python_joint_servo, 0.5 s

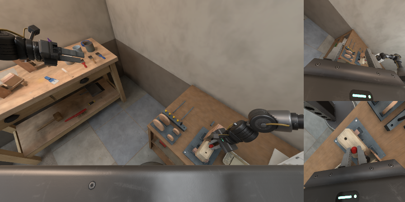R joints 75 67 -124 124 -41 -16 -151, 278 -348 948, -8 26 -96, 96 27 0, 18. L joints 108 73 -102 109 -34 25 -52, 558 317 1333, 44 -75 -50, -43 -66 61, 70. Torso joints 937. Base. Head 0 55. Camera 122 0 1622, 57 0 -82, 0 -100 0
right.servo_j([1.304, 1.173, -2.170, 2.162, -0.718, -0.285, -2.642])
right.gripper.move(0.018)
left.servo_j([1.886, 1.283, -1.779, 1.900, -0.590, 0.433, -0.909])
left.gripper.move(0.070)
torso.move(0.937)
base.move(0.000, 0.000, 0.000)
head.move(-0.002, 0.959)

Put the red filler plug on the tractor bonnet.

right.servo_j([1.266, 1.156, -2.170, 2.126, -0.682, -0.288, -2.669])
right.gripper.move(0.009)
left.servo_j([1.887, 1.283, -1.779, 1.901, -0.591, 0.432, -0.908])
